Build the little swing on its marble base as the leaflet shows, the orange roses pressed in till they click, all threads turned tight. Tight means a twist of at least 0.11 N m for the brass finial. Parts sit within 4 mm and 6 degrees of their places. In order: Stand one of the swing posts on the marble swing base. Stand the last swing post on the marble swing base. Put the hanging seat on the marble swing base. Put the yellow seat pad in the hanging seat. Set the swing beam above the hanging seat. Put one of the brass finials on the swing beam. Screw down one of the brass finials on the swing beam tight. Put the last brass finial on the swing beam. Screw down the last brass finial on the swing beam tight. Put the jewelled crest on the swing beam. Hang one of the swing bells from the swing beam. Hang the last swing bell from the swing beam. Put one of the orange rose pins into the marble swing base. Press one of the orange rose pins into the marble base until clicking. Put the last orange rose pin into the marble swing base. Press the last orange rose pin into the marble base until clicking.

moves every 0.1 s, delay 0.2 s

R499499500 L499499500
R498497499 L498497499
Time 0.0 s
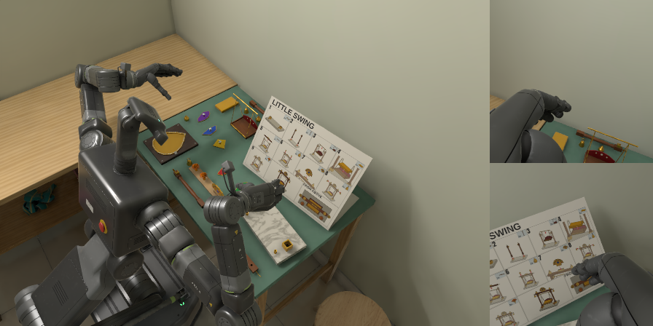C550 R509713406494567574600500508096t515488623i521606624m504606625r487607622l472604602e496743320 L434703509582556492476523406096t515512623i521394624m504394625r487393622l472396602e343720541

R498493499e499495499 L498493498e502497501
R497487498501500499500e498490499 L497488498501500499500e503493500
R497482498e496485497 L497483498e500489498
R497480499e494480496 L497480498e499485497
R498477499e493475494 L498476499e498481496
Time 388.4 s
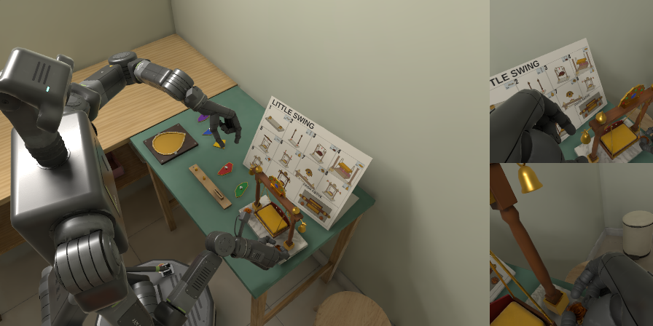C550 R527763381549565558576501435007t517530607i518560608m506544574r490540566l479539559e440741305 L487698435521582447407501464016t515475625i515431625m506457574r490460566l478461559e398682503

Ri501495500
Rt500503500i501495500
Rt500503500i501495500
Rt500503500
Rt500503500
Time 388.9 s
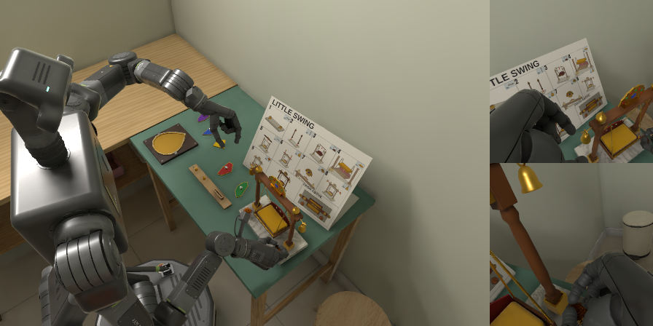C550 R527763381549565558576501435000t518535607i519553608m506544574r490540566l479539559e440741305 L487698435521582447407501464016t515475625i515431625m506457574r490460566l478461559e398682503

Rt500504500
Rt500505499
Rt500501499i500499499
Rt500502498i500497498m500500499r500500498l500500499
Rm500500497r500500497l500500498
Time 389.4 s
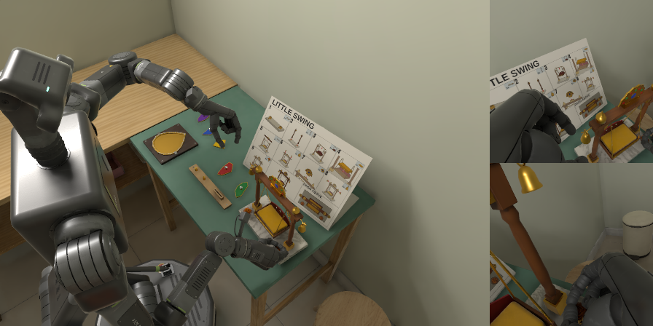C550 R527763381549565558576501435000t517539607i519551608m506544574r490540566l479539559e440741305 L487698435521582447407501464016t515475625i515431625m506457574r490460566l478461559e398682503

R500500500l500500497
R500502500m500500497r500500497
R500503500m500500497l500500498
R499504499r500501498l500501498
R499504499r500501498
R500505500
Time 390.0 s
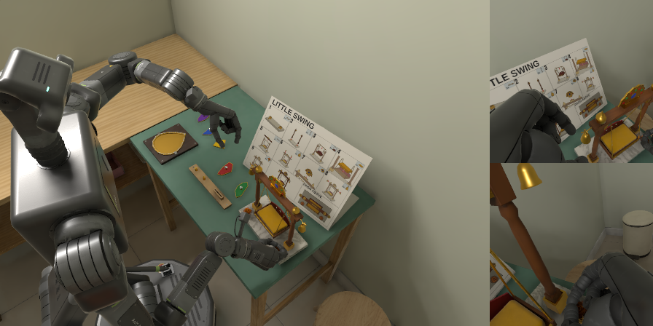C550 R527764381549565558576501435000t517539606i519550608m506544569r490540562l479540556e440741305 L487698435521582447407501464016t515475625i515431625m506457574r490460566l478461559e398682503

R501505500
R501506500t501506497i501495497
R500506499t501511494i502491494m500500498r500501499l500500499
R500507499t501512494i502490494m500500497r500501497l500501498
R500508499
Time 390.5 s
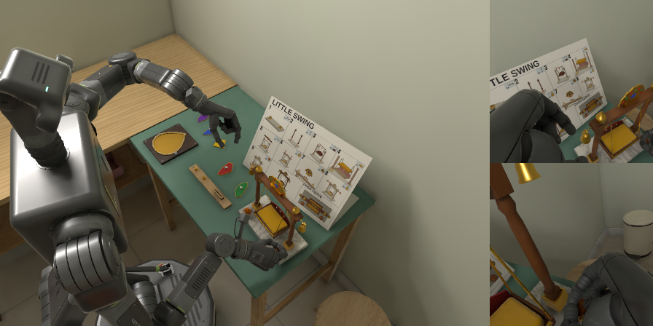C550 R527765382549565558577500436000t518540606i520550607m506544568r490542560l478541554e440741306 L487698435521582447407501464016t515475625i515431625m506457574r490460566l478461559e398682503

R500508499m500500497r499501497l500501498
Rl500500498
Rm500501498r499501498l500500498
R500508499m500501498
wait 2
R500505499
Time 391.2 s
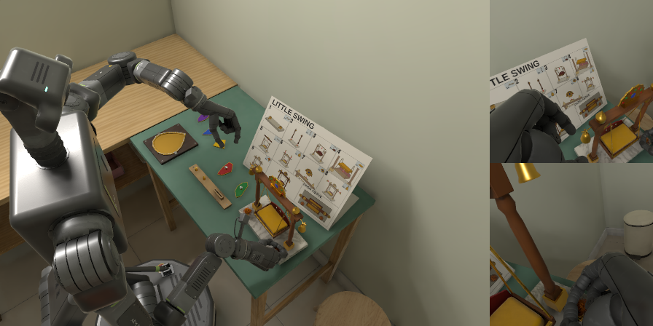C550 R527765382549565558577500436000t518540606i520550606m506545563r489543556l478541551e440742306 L487698435521582447407501464016t515475625i515431625m506457574r490460566l478461559e398682503

R500502499
R500498499
R500495498
R500493498
R499493499t501511493
hold
